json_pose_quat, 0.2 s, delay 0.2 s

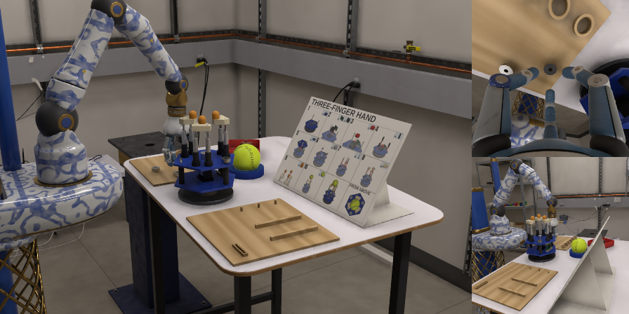R 438 102 65, -5 -3 -100, -1 -100 3, 44, tips 0 -30 147, 26 15 147, -26 15 147. Base. Camera -172 -1566 650, 42 85 -31, 89 -45 -1
{"arm": {"position": [0.438, 0.102, 0.065], "rotation": [0.016, 0.999, -0.005, -0.027], "gripper": 0.044, "thumb": [0.000, -0.030, 0.147], "index": [0.026, 0.015, 0.147], "middle": [-0.026, 0.015, 0.147]}, "base": [0.000, 0.000, 0.000]}

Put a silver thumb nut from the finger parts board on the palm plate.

{"arm": {"position": [0.437, 0.101, 0.034], "rotation": [0.016, 0.999, -0.005, -0.028]}}
